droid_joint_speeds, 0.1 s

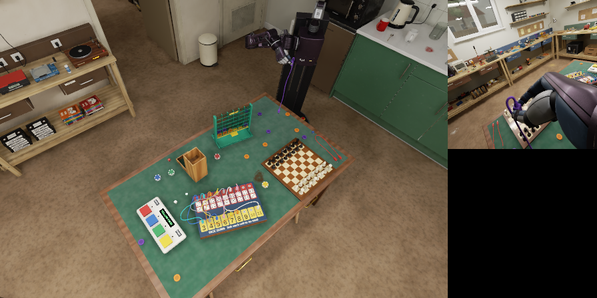R joints 112 60 -71 95 105 -63 68, 519 -164 563, 10 81 -57, 99 -12 0, 1, tips 12 29 105, 13 49 106, 6 37 55, -8 36 49, -18 35 45. Torso joints 664. Base. Camera 1856 -356 1472, -58 -9 -81, -16 99 0

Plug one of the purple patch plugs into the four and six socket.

[0.00, 0.00, 0.00, 0.00, 0.00, 0.00, 0.00, 1.00, 0.000, 0.000, 0.000, 0.000, 0.000, 0.000, 0.000, 0.000, 0.000, 0.000, 0.000, 0.000, 0.000, 0.000, 0.000, 0.000, 0.002, 0.002, 0.00]
